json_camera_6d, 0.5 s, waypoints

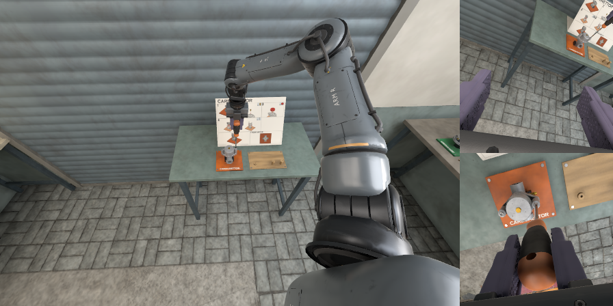R 33 -130 832, 1 61 79, 100 1 -2, 33. L -453 330 203, 12 -34 93, 95 -22 -21, 94. Base. Head -65 52. Camera 862, 0 -62 -79
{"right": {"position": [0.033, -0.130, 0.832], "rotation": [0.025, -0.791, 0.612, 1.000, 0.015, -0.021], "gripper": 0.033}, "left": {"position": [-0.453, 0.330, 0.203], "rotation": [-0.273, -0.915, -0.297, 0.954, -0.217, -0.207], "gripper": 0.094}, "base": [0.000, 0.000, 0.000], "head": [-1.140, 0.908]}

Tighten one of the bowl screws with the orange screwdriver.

{"right": {"position": [0.033, -0.128, 0.833], "rotation": [0.927, -0.295, 0.232, 0.375, 0.732, -0.569], "gripper": 0.023}, "left": {"position": [-0.453, 0.330, 0.203], "rotation": [-0.272, -0.915, -0.296, 0.954, -0.217, -0.206], "gripper": 0.094}, "base": [0.000, 0.000, 0.000], "head": [-1.138, 0.908]}
